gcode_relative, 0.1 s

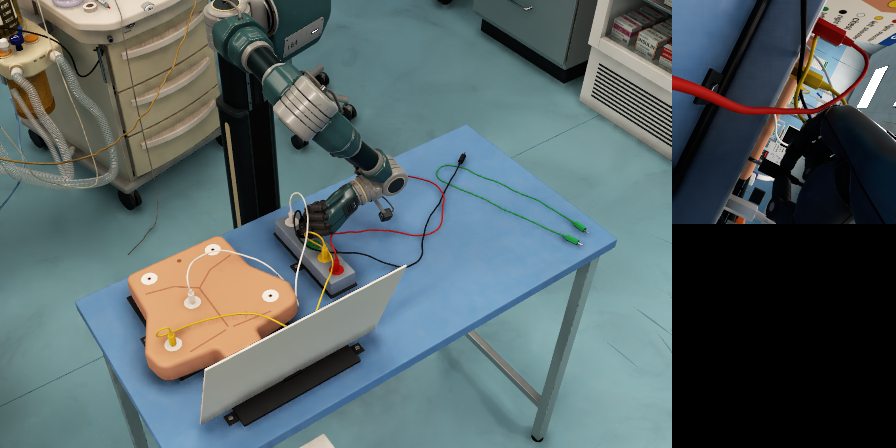R 351 -274 81, -82 -51 -27, 53 -85 -1, 0, tips 18 36 106, 18 57 109, 6 45 63, -10 44 56, -22 41 50. Base. Camera 1288 -1212 1340, -48 54 -69, 76 66 -1

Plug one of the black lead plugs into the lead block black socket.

G91 G1 X0.0 Y0.1 Z-0.8 A0.1 B0.2 C0.0 S0.0
